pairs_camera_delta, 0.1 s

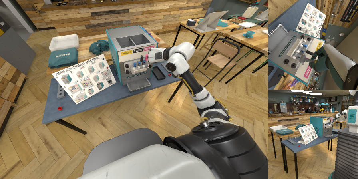R 121 -209 591, 4 -38 93, -99 10 8, 0, tips 15 36 125, 17 57 126, 6 45 63, -10 43 56, -22 42 51. Base. Head -20 52. Camera 1450, 1 -60 -80

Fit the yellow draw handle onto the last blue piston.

position x=-41 y=+39 z=+20 rotation rx=-4.0 ry=-8.3 rz=-6.9 grip=-1 thumb thumb_x=+2 thumb_y=+14 thumb_z=-4 index index_x=+2 index_y=-15 index_z=-6 middle middle_x=+0 middle_y=+0 middle_z=+0 ring ring_x=+0 ring_y=+0 ring_z=+0 little little_x=+1 little_y=-1 little_z=+0 | base forward=+0 left=+0 turn_left=+0.0
